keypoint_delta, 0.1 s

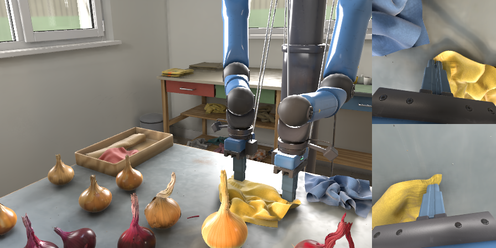R 140 438 845, 0 100 0, 61 0 79, 0. L 248 438 731, 0 100 0, -64 0 -77, 2. Base. Camera 452, -1 31 95, 100 3 0

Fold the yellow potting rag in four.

R500495503494501493506501509 L500501500497499496503499503 B500500500
